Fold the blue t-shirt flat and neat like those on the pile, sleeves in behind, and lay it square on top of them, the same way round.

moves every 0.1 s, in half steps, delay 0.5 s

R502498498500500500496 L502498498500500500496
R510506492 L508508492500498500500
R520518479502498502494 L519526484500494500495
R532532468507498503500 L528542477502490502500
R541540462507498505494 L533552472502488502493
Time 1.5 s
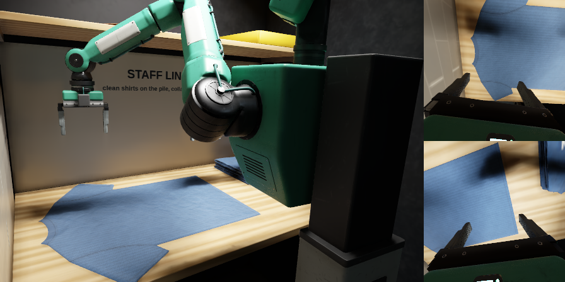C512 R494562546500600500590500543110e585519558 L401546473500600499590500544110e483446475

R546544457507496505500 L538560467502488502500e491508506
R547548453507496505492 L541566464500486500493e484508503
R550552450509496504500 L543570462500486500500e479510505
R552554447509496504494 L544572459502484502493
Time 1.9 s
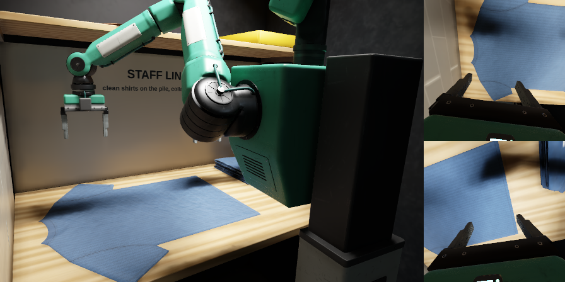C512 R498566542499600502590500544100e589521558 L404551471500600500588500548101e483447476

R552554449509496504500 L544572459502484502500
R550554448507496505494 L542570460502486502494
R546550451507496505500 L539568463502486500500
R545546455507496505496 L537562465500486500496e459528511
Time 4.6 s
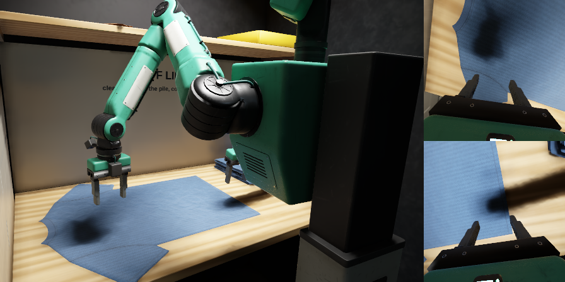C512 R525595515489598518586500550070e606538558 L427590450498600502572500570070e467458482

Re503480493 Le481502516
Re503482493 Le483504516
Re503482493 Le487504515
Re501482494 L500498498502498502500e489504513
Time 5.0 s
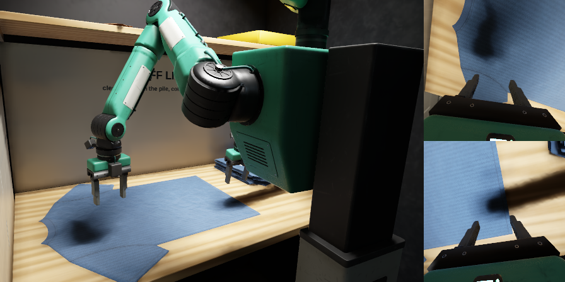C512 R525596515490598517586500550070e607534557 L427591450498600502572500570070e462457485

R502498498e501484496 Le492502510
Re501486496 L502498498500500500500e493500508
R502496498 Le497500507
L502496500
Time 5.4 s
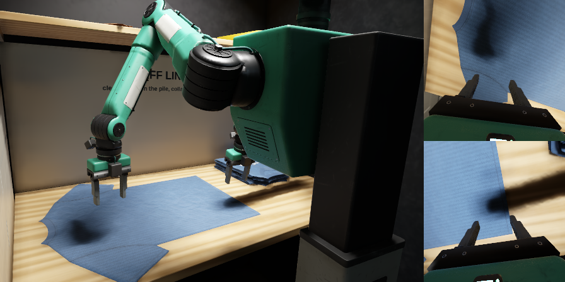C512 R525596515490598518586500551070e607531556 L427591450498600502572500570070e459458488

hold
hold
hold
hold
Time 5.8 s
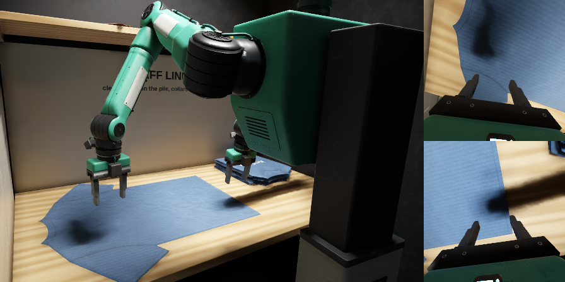C512 R525596515490598518586500551070e608527555 L427591450498600502571500570070e457458490

R505504495502500502500 L511504485500496500500e512522516
R510512490502498502497 L523512474500492502497e527548531
R515518484502498502500 L531516466500490502500e535564535
R516518482503500503500 L536518461500490502500e531568530
R518520478505500503500 L539520456502490502500e517566521
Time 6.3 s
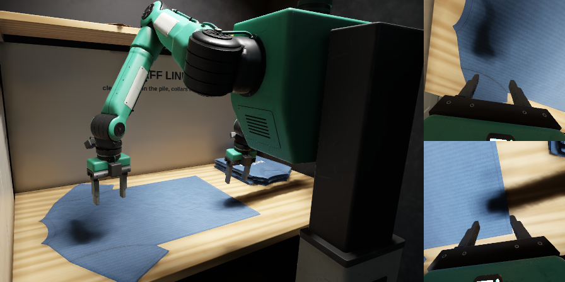C512 R525596515490598518586500551070e608527555 L427590450498600502571500570070e457458490

R518524478505498503500 L542522452502488502500
R517526476505498503500 L544524449502486502500
R519528475505498503496 L546528447502484502497e502576510
R521528475507498503500 L547532446500486502500e508586508
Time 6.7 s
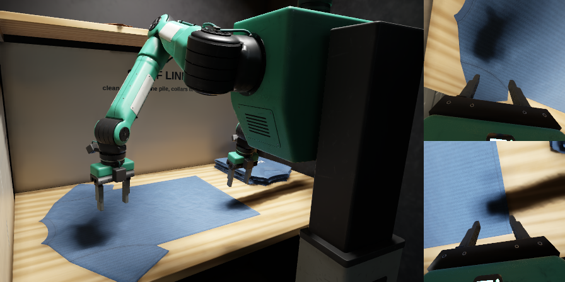C512 R527598513488597519586500551067e608528554 L432593445497600502567500574067e461466495

R521530477 L548536448500486502500e513594505
R521532477505498503500 L546540451502486502500e517600502
R520532479505498503500 L544544451502486502497e533610501
R518534478505500503500 L539548454500488502500e552616495
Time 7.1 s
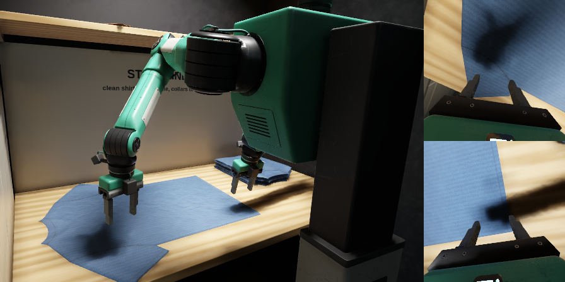C512 R531605508486596523585500552063e610534552 L442599434495600504559500581067e463484499

R516534480505500503497 L538552457500488502500e566614492
R513532483 L533554464500490502500e566604483
R511528487502498502500 L528552471502492502500e558586483
R507518492 L515532482e535548490
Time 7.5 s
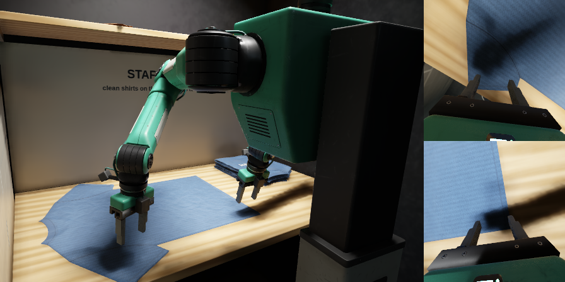C512 R535611504484595526585500553063e611538550 L451606425494600504551500586061e465500500

L505510493
hold
hold
hold
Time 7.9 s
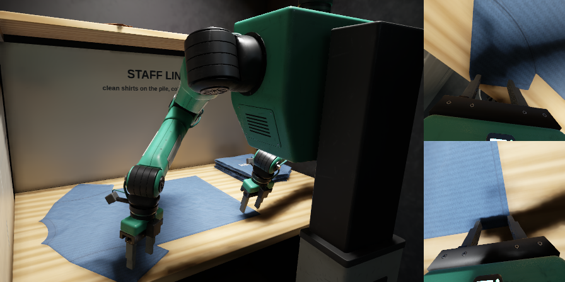C512 R538618500482594528585500553060e612543547 L458618417492600504544500590061e477524498

R502498498
hold
hold
hold
hold
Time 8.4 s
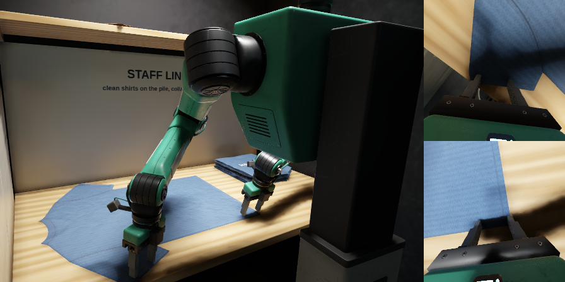C512 R538620500482594528584500554060e613544546 L459620415492600504543500590061e481531496

R500500498 L502502498
R500504500
R500504500 L500504498
R500504500 L500504500
R498504500 L500504500
R498504500 L500504498500500500497
R500504500 L500504498500500500509
R500504500 L500504498
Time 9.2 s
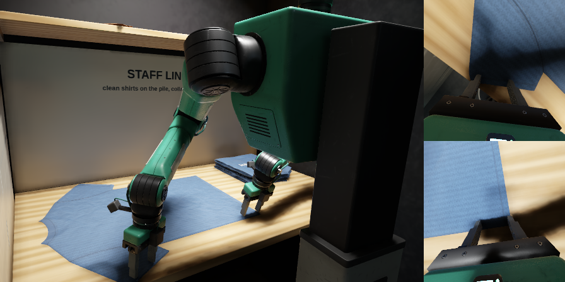C512 R538620500482594528584500554060e613544546 L459621415492600504543500590061e481531496

R500504500 L502504500
R500504500
hold
hold
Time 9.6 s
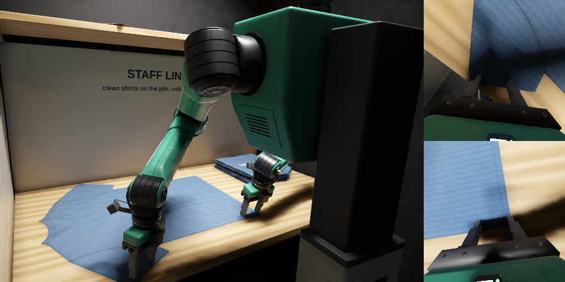C512 R538621500482594528584500554060e612545546 L459622415492600504543500590058e481532496

R498504498500500500494 L500504500500500500494
R495504497
R495504495500500502490 L500502500500500500494
R495504495
R492504493500500500493 L500504500502500500494
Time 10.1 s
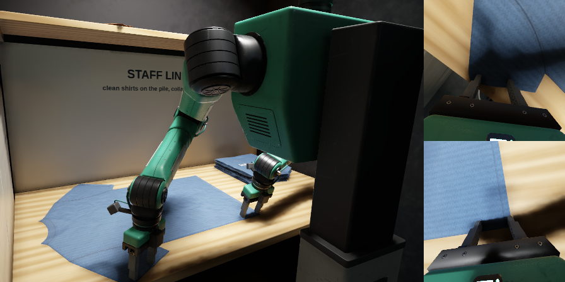C512 R538622501482594529584500554060e612545546 L459622415492600504543500590060e482532496

R492504493
R492504493498500500494 L500504498500500500494
R494504493
R495504495500500500494 L502504500500500500494
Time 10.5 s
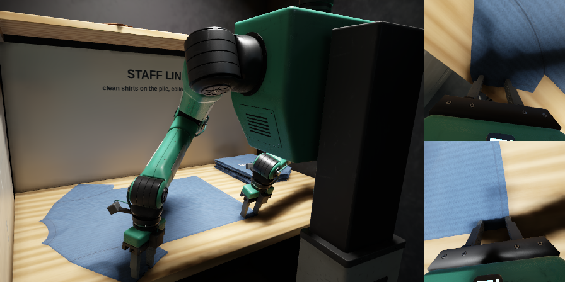C512 R537622500482594529584500554049e612545545 L459622415492600503543501590048e482531496

R494504493
R492504493500500500494 L500504498502500500494
R492504493
R493504495498500502494 L500504498500500500494
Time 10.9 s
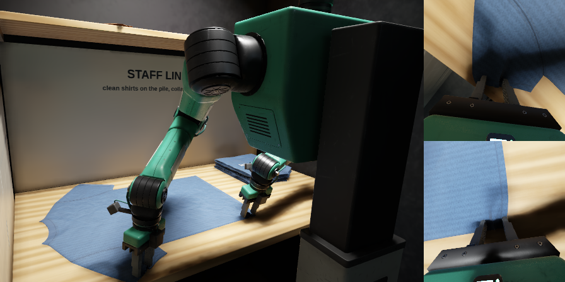C512 R536622500482594529584500554037e610546545 L459622415492600504543500590037e481532496

R492504493
R495504495500500500494 L500502500500502500494
R494504493 L500504500
R492504493500500500493 L500504500500500500493
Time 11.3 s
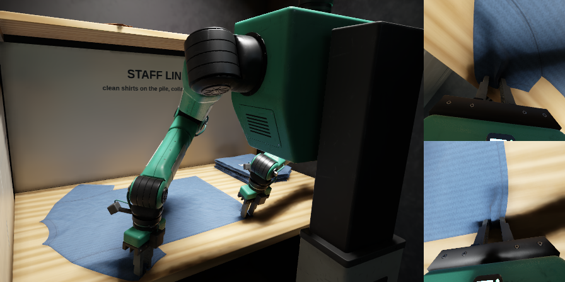C512 R535622499482594529584499554025e608546545 L459622415492600504543500590025e481532496

R492504493500500500493 L500504498500500500493
R493504495 L500504498
hold
hold
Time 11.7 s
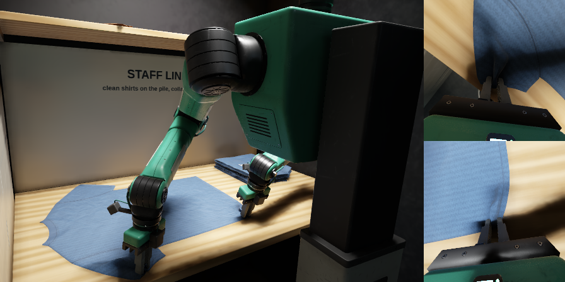C512 R534622498482594529584500554014e607547544 L459622415492600504543500590014e482532496

hold
hold
hold
R500498498496500499500 L500488500499504496500
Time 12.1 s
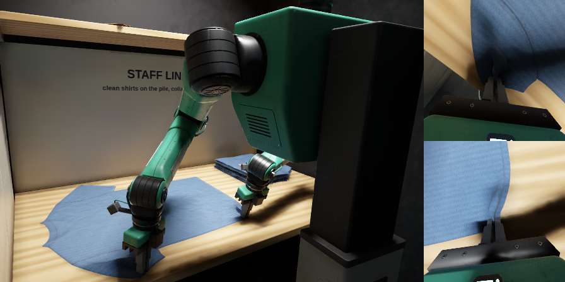C512 R532622497482594529584499554005e605547544 L459622415492600503543500590006e482532496

R498492500491500496500 L500472500496508493500
R498488500488500492500 L497462503496512491500
R498482502486500493500 L497456505496514491500
R498482502486500493500 L494454510494514491500
R497480505486500491500 L493452514493514489500
R497480507486500491500 L488450519493516489500
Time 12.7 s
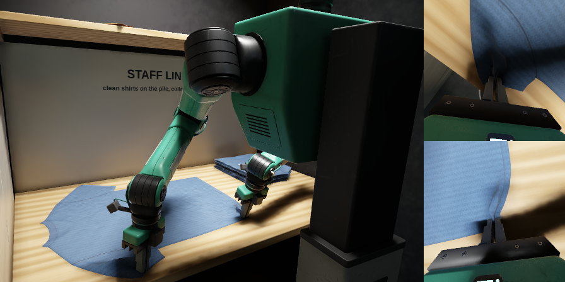C512 R532622497483595526584500554005e606547544 L459620416495600503546500589006e481530497

R494480510486500491500 L483450524492516490500
R494480510485500489500 L480450529492516490500e496410519
R492478510483500489500 L479452535491516488500e489396517
R491478514483500489500 L474454541491518488500e497396513
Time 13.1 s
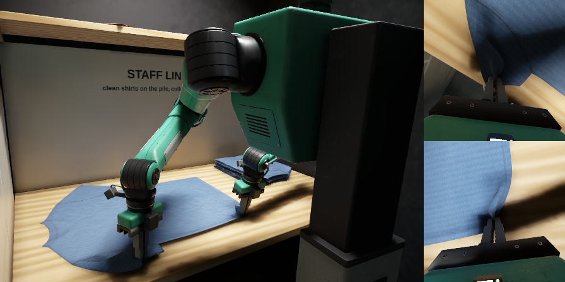C512 R531618498489598516584500554005e606543547 L457610418502600499555500584006e482521500

R487480517481500490500e497490507 L471456545489520488500e499390506
R490484519481500488500e493482508 L469458552489520488500e509400502
R488482521481500488500 L466460557489518488500e521420502
R484484522483500487500 L462466560488520490500e515432495
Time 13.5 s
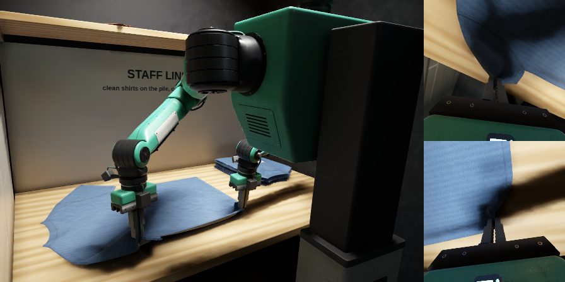C512 R530614500496600507584500554005e605539549 L454601423508599493563500578006e482509503

R486488521483500487500 L461472562486520491500e518444496
R485488524481500488500 L457478565486520491500e522474499
R485490524481500488500 L457486565486520491500
R483494526481500490500 L459492566486520491500
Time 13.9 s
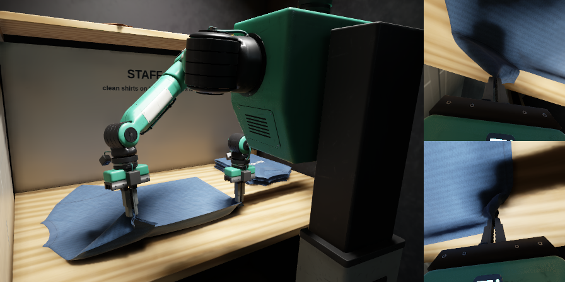C512 R528611504504600493584500554005e605536551 L447592434516597484573499568006e481487504

R483496526481500490500 L458498567486520491500
R485500524481500488500 L458506567486520491500
R486502521481500488500 L459514564486520491500e495538503
R486504520483500487500 L462520560486520493500e490540502
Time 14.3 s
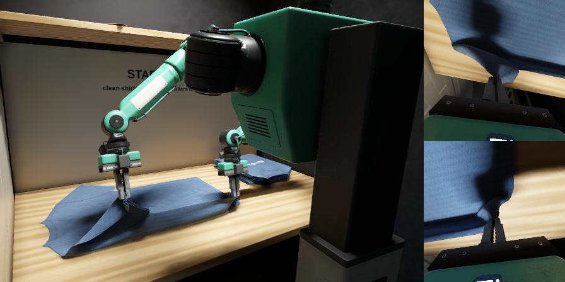C512 R524608510514597478584500554005e601533552 L437586449519594470583501555006e487477504

R486506521483500487500 L463524555487520495500e486548501
R488508519483500489500e477506491 L466528551487520495500e485554499
R489510517483500489500e466514487 L470534548487518495500e481556498
R491510514483498489500 L473538543487518497500e483556496
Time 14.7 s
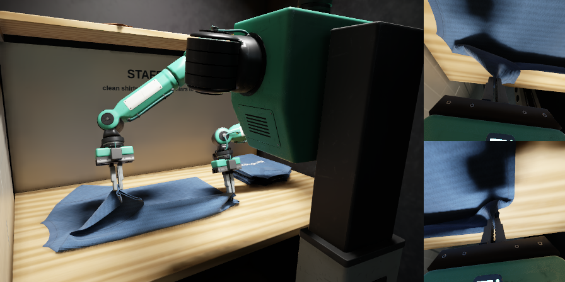C512 R521608515521592466584500554005e598533551 L429587462520589459590500544006e489482505

R491512514483498489500 L475540536487518497500e482560494
R494514512485500489500 L480542531487518497500e482560492
R495516507485500489500 L483544526487518499500e479560490
R495514507486500491500 L486544521488516501500
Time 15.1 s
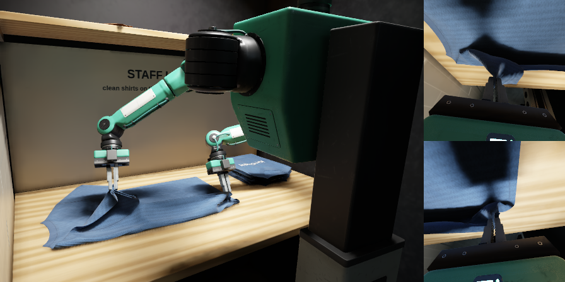C512 R518609519528584455585500553005e592535549 L421593474517583447595500531006e487491505

R497514505486500491500 L489544515487514499500
R498514502488500492500 L492542510489514498500
R500514502488500492500 L495540507490514500500
R500514502490500492500 L499538504490514500500
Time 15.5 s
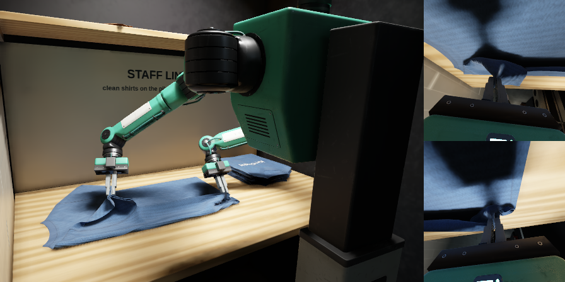C512 R516613523536574444584500554005e582538545 L416603483511576436599500517006e483506503

R502512500490500494500 L500534502492512500500
R502506498 L500520500
hold
R502498498500500500500
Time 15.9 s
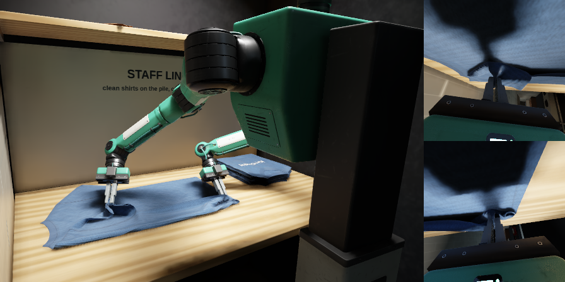C512 R515616524540566437584500554005e576541540 L414612486505570429600500506006e480517501

hold
hold
hold
hold
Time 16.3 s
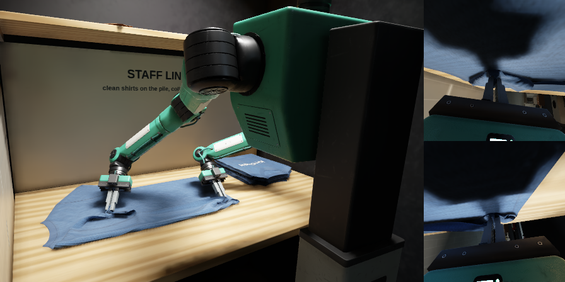C512 R515618524542562434584500554005e573543538 L413617487501567426600500501006e480522499

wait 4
L500498498
L493498497
R504500499500500500515 L485498497
R507500503 L483498498
R511498504500500500522 L483498498500500500519
R516498507 L487498497
R518498508500500500513 L491498498500500500536
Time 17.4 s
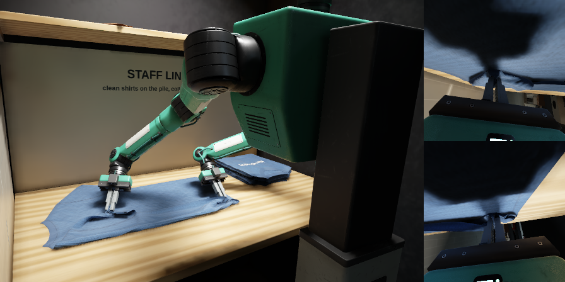C512 R515618524542562433584500554005e572543538 L413617487501567426600500501006e479522499

R516498509 L496498499
R516498507500500500512 L496496499500500500515
R516498507
R512496508 L500496500
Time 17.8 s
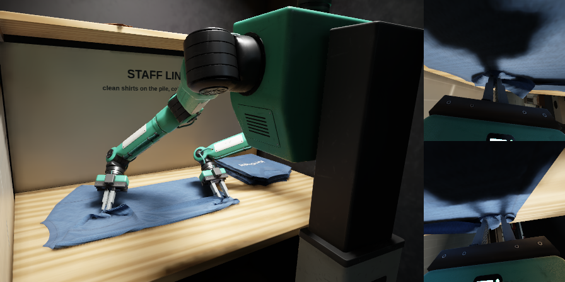C512 R516618525542562433584500554035e574543539 L409617487501567426600500501020e476523498

R503488512 L502488510
R492478520 L502476520
R484462528 L501458533
R479448533 L502444536e496470509
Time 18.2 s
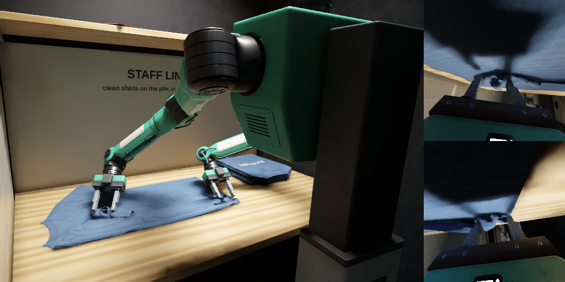C512 R519618527542562433584500554060e577543540 L408617487501567426600500501060e475524497

R480438531 L502436534e498464511
R487442523 L504440526e500470508
R494464512 L501462514e498484502
L501484504e494498499
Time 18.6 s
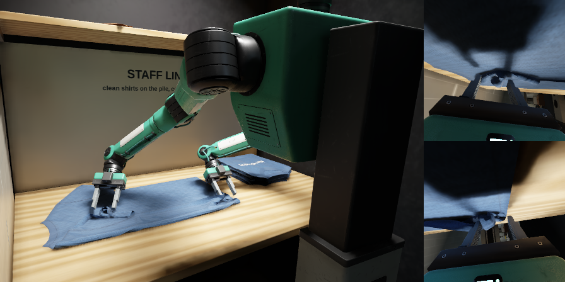C512 R519616530542561433584500554060e576541541 L408615489501567426600500501060e475523498

R502498498 Le493506495
hold
hold
hold
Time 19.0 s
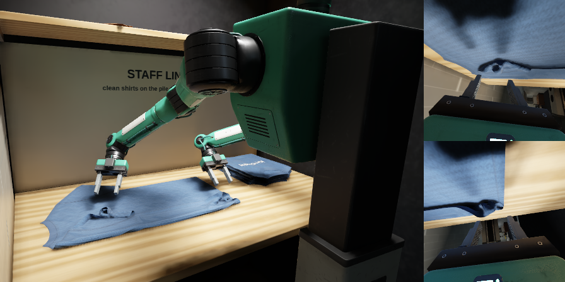C512 R515604537542562433584500554060e573535543 L408602497501567426600500501060e476514501

hold
L503498497
R503498497
hold
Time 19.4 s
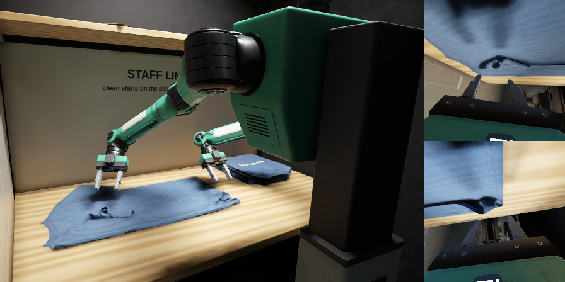C512 R514603537542561433584500554060e573534543 L408602497501567426600500501060e476514501

hold
hold
R503498495507514503497 L501500494506512501497
R503500495512528506496 L502500491512524499496
R507498494514534509500 L506498490514530499500
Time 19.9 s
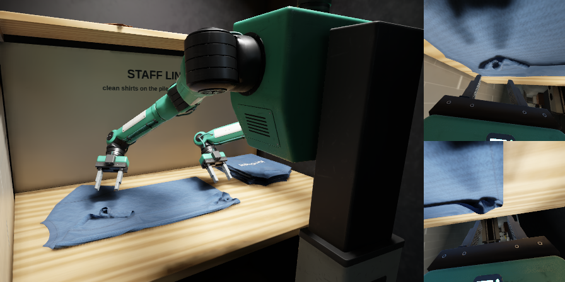C512 R515603537542561433584500554060e573535543 L408602497501567426600500501060e476514501

R507498494516534507500 L505496493515530501500
R505498495515534505500 L502500491516528498500e533470509
R501500494515534505496 L500502492516528497496e516458509
R501500494515534505500 L498502490515528495500e504452507
R503500493517534502500 L500502492515528495500e495448505
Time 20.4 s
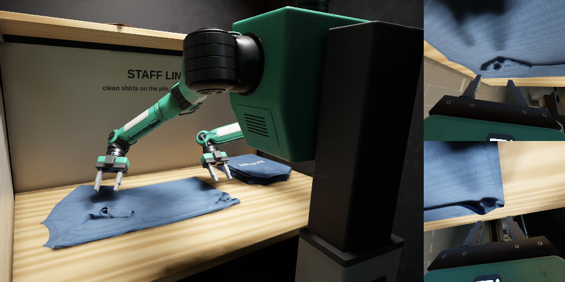C512 R515603536535565432589500545056e579535545 L408603496496570429600499493060e481512502

R503498493516536500500 L502500491513528495500e497452503
R503498493516536500496 L502498491513528495496
R505500493515534501500 L502500491513528493500
R503500493516534498500 L502500491512528491500
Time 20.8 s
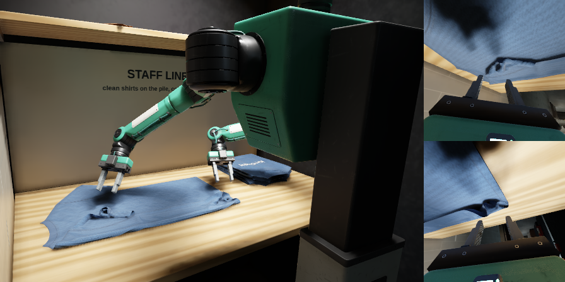C512 R516604536515574434598500522052e593535550 L408603494482578439596500472052e489505504

R503500493516534497500 L500502492512528491500
R501498494516534497496 L500502490514528491496
R503500493516534497500 L500502490512528489500
R503500493515534495500 L500502490512528489500e452458488
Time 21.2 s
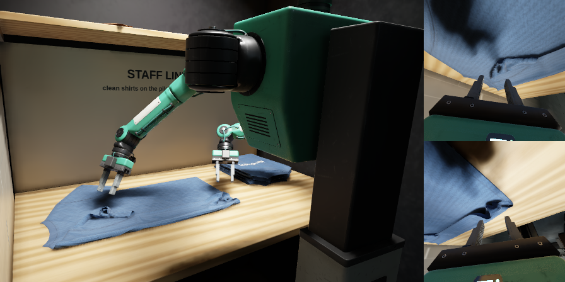C512 R516604534496582444600500493048e608534552 L408603493474585454587500451048e489492505

R503500493515534493500 L502502489512528489500e467474491
R503498495514534491496 L502502489510528488496e480486494
R503500495514534491500 L502502491510530488500e483496496
R503500493514534491500 L500500492510530488500e483498496
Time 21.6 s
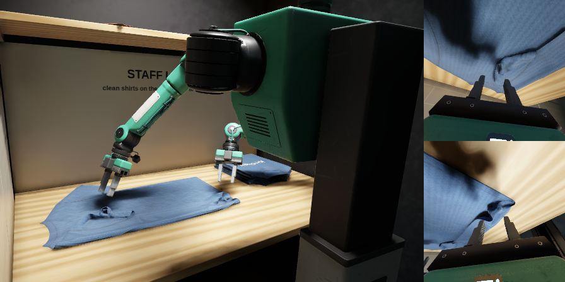C512 R517604534486588454596500472044e614533552 L408604491471590466576500436044e485484505

R503500493514534491500e491490504 L500500490508530488500e480498494
R503498493512534489496 L500500492507530486496e474500494
R503500493511534487500 L500502492507528486500e474500494
R503500493511534487500 L500502492507528486500e472502492
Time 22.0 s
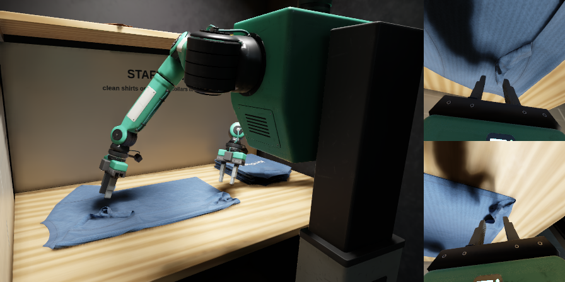C512 R517604533481593468586500449040e617531553 L408604490473594479562500421040e477477502

R503500493509534486500 L502502489505530487500e472504492
R503500495509534486496 L502500489505530485496e481512496
R503500495509534486500 L502500489503530485500e490522500
R503500493507534486500 L502502489503528485500e497526503
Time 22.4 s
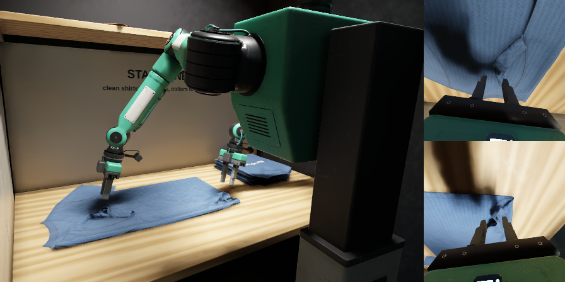C512 R518604532482597482571500429036e617529554 L409605488479597490544500410036e473475501

R503500493507534484500 L502502491503528485500e499532504
R503500493505532485500 L500500492501526487500e503532505
R503498495504520491500 L501500494500518492500e503522503
R502498498502508498497 L503500495499506496497
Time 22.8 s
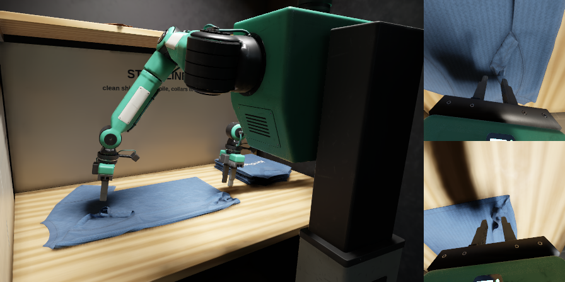C512 R518605531489599494548500412032e611529553 L409605487490599498522500402032e467476499

R502498500500500500497 L502496498500500500497
R502498500500500500497
hold
hold
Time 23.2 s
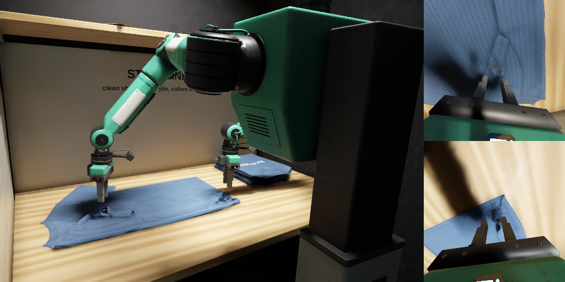C512 R518605530499600500526500403032e606531553 L408606485499600500502500400032e467481500

hold
hold
R502508498 L502508500e500518502
R502518498 L502518500e510530506
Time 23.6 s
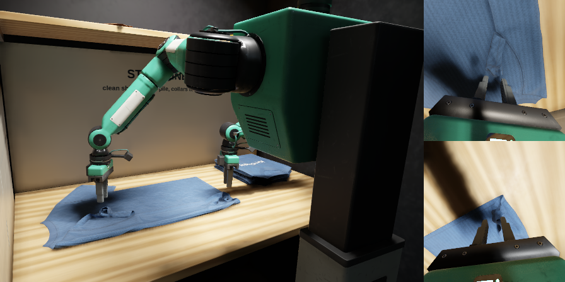C512 R518605530500600500525500403029e606531553 L409606485500600500501500400029e467481500

R500526498 L502526500e516544509
R500528500 L502528500e507542505
R500530498 L502530500e500536502
R500528498 L502528500
R500524498 L502524500
